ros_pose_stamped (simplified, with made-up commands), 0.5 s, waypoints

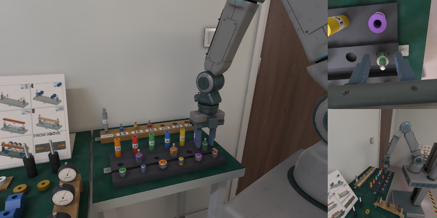R 419 -11 34, -1 0 -100, -30 -95 0, 42. Base. Camera 12 471 392, 76 -55 -35, -59 -81 1
pose: {position: {x: 0.4195, y: -0.0106, z: 0.0337}, orientation: {x: -0.988, y: 0.151, z: 0.004, w: 0.000}}
gripper: {position: 0.0416}
base: {forward: 0.0000, left: 0.0000, turn_left: 0.000}

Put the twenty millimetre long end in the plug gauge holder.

pose: {position: {x: 0.4188, y: -0.0106, z: 0.0317}, orientation: {x: -0.988, y: 0.153, z: 0.003, w: 0.001}}
gripper: {position: 0.0016}
base: {forward: -0.0001, left: 0.0000, turn_left: 0.000}
